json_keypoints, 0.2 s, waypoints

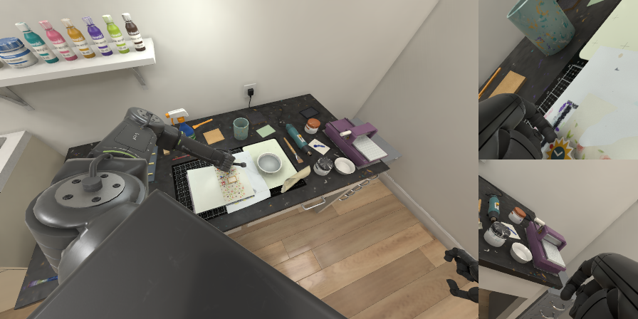R 378 -379 234, 28 9 -96, 91 28 30, 22, tips 14 15 90, 14 63 92, 6 37 62, -8 34 55, -18 33 50. L 471 321 10, 0 0 -100, -80 -60 0, 19, tips 13 -17 91, 14 -60 92, 5 -38 53, -9 -36 47, -18 -35 43. Base. Head 31 54. Camera 114 37 697, 50 30 -81, 52 -85 0
{"right": {"points": [344.0, -389.6, 348.8, 358.7, -384.8, 228.0, 397.2, -373.1, 240.4], "thumb": [13.7, 15.4, 90.3], "index": [13.6, 63.5, 91.7], "middle": [5.6, 36.6, 61.9], "ring": [-8.3, 33.8, 55.3], "little": [-17.9, 32.6, 49.8]}, "left": {"points": [471.5, 320.8, 129.6, 455.8, 309.2, 9.6, 486.8, 332.5, 9.6], "thumb": [12.8, -17.2, 90.8], "index": [14.0, -59.5, 91.8], "middle": [5.4, -37.7, 52.7], "ring": [-8.6, -35.9, 46.8], "little": [-18.0, -35.0, 42.6]}, "base": [0.0, 0.0, 0.000], "head": [0.549, 0.950]}

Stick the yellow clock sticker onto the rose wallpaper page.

{"right": {"points": [344.2, -389.3, 348.9, 358.7, -384.7, 228.0, 397.5, -372.9, 240.5], "thumb": [13.7, 15.2, 90.3], "index": [13.7, 63.1, 91.8], "middle": [5.6, 36.6, 62.0], "ring": [-8.3, 33.9, 55.2], "little": [-17.8, 32.6, 49.8]}, "left": {"points": [471.6, 321.0, 129.2, 453.9, 307.9, 9.2, 488.8, 334.2, 9.2], "thumb": [11.8, -13.2, 90.8], "index": [13.0, -63.5, 91.8], "middle": [5.4, -37.2, 53.0], "ring": [-8.7, -36.1, 46.4], "little": [-17.5, -34.4, 42.8]}, "base": [0.0, 0.1, 0.000], "head": [0.548, 0.949]}
